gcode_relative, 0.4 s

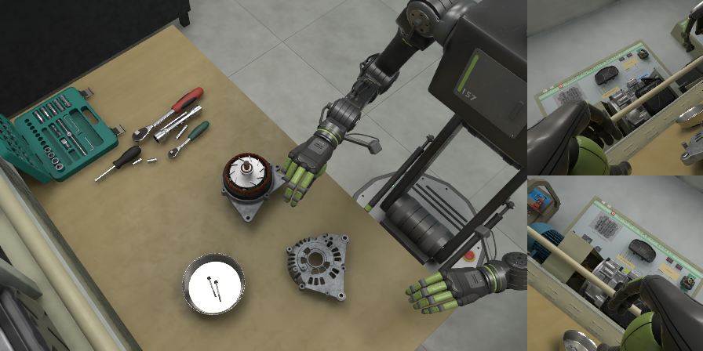R 488 -152 956, 73 18 -66, 64 17 75, 45, tips 15 17 124, 24 77 125, 7 77 125, -10 41 66, -21 39 60. L 425 167 891, 75 -35 -57, -52 24 -82, 29, tips 15 -25 124, 20 -69 125, 4 -69 125, -12 -70 121, -27 -72 110. Camera 855 181 1968, -30 -37 -88, -76 65 -1

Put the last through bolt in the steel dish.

T1 G91 G1 X-46.9 Y0.2 Z4.9 A1.1 B-5.4 C-0.7 S44.7
T2 G91 G1 X-1.6 Y0.4 Z0.7 A0.0 B0.0 C0.0 S29.1
